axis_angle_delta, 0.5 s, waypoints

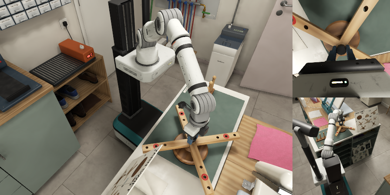R 626 -357 101, 0 0 -100, 9 100 0, 30. Base. Camera 783 -826 820, -47 52 -71, 76 65 -2

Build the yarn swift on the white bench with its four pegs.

position: 0.0 -0.1 0.0; rotation: 0.01 0.02 1.00 16.3; gripper: 4.5
